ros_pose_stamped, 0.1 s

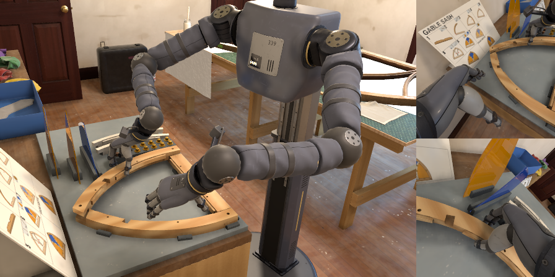R 536 -214 58, 15 7 -99, 30 -95 -2, 36, tips 18 19 126, 21 71 126, 4 70 127, -10 40 66, -22 39 59. L 612 197 193, -31 -22 -93, -66 75 4, 96, tips 15 12 123, 21 -106 124, 4 -106 125, -13 -107 122, -28 -104 102. Base. Camera 1055 768 761, -60 -65 -47, -75 66 3
right_pose: {position: {x: 0.5359, y: -0.2140, z: 0.0584}, orientation: {x: -0.985, y: -0.152, z: -0.079, w: 0.023}}
right_gripper: {position: 0.0360}
right_thumb: {thumb_x: 0.0183, thumb_y: 0.0191, thumb_z: 0.1263}
right_index: {index_x: 0.0206, index_y: 0.0707, index_z: 0.1265}
right_middle: {middle_x: 0.0041, middle_y: 0.0695, middle_z: 0.1267}
right_ring: {ring_x: -0.0102, ring_y: 0.0400, ring_z: 0.0661}
right_little: {little_x: -0.0217, little_y: 0.0387, little_z: 0.0594}
left_pose: {position: {x: 0.6118, y: 0.1969, z: 0.1933}, orientation: {x: 0.347, y: -0.918, z: 0.050, w: 0.185}}
left_gripper: {position: 0.0960}
left_thumb: {thumb_x: 0.0151, thumb_y: 0.0120, thumb_z: 0.1231}
left_index: {index_x: 0.0211, index_y: -0.1057, index_z: 0.1242}
left_middle: {middle_x: 0.0040, middle_y: -0.1062, middle_z: 0.1253}
left_ring: {ring_x: -0.0125, ring_y: -0.1069, ring_z: 0.1215}
left_little: {little_x: -0.0281, little_y: -0.1044, little_z: 0.1022}
base: {forward: 0.0000, left: 0.0000, turn_left: 0.000}

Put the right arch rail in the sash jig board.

right_pose: {position: {x: 0.5360, y: -0.2124, z: 0.0560}, orientation: {x: -0.985, y: -0.152, z: -0.079, w: 0.023}}
right_gripper: {position: 0.0210}
right_thumb: {thumb_x: 0.0181, thumb_y: 0.0435, thumb_z: 0.1209}
right_index: {index_x: 0.0205, index_y: 0.0586, index_z: 0.1242}
right_middle: {middle_x: 0.0047, middle_y: 0.0563, middle_z: 0.1221}
right_ring: {ring_x: -0.0104, ring_y: 0.0399, ring_z: 0.0668}
right_little: {little_x: -0.0214, little_y: 0.0387, little_z: 0.0593}
left_pose: {position: {x: 0.6113, y: 0.1969, z: 0.1937}, orientation: {x: 0.347, y: -0.918, z: 0.050, w: 0.185}}
